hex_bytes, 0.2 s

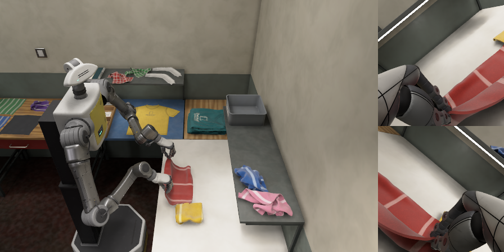R -133 1351 1158, 10 99 1, 99 -10 9, 0, tips 17 42 135, 26 53 135, 9 56 136, -11 52 132. L -132 1349 1434, 10 100 -1, -99 10 11, 0, tips 17 -41 135, 25 -53 136, 7 -60 136, -11 -51 131. Base. Camera 1485, 0 61 80, 100 0 0

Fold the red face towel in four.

8057B57FE7E87FC7FFFFF80080080080080080080080080080080080080B88980A81A800801FFF800800800800800800800800800800800800800800800
